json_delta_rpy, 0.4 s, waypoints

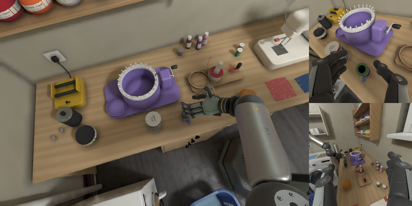R 517 -96 464, 30 95 -7, 95 -30 -1, 126, tips 0 -75 145, 23 74 147, 0 74 147, -23 74 147. L 435 545 188, 53 55 -64, 52 -81 -27, 67, tips 0 42 145, 23 -40 146, 0 -42 146, -23 -43 146. Camera 207 730 834, 39 -4 -92, -27 -96 -7

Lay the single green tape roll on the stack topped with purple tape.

{"right": {"position": {"x": 0.2, "y": 0.1, "z": -0.2}}, "left": {"position": {"x": 0.1, "y": 0.7, "z": 50.4}, "rotation": {"roll": 0.0, "pitch": 0.2, "yaw": 0.2}, "thumb": {"thumb_x": 0.0, "thumb_y": 0.3, "thumb_z": 0.0}, "index": {"index_x": 0.0, "index_y": -0.7, "index_z": -0.1}, "middle": {"middle_x": 0.0, "middle_y": 0.8, "middle_z": 0.1}, "ring": {"ring_x": 0.0, "ring_y": 1.7, "ring_z": 0.0}}}
